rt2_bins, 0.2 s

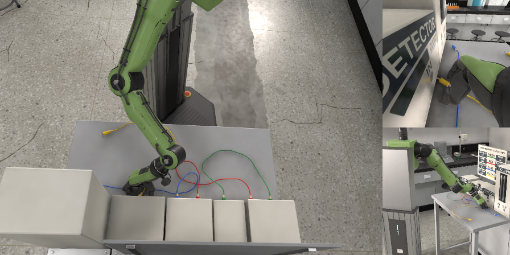R 317 -596 -1, 31 -42 -85, -87 -50 -7, 15, tips 17 26 106, 18 68 107, 6 43 74, -10 40 66. Base. Camera 546 -714 1008, -24 40 -88, 76 65 9

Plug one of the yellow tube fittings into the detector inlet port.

0 128 128 128 128 128 128 224 128 130 128 128 125 128 128 128 128 128 128 128 128 128 128
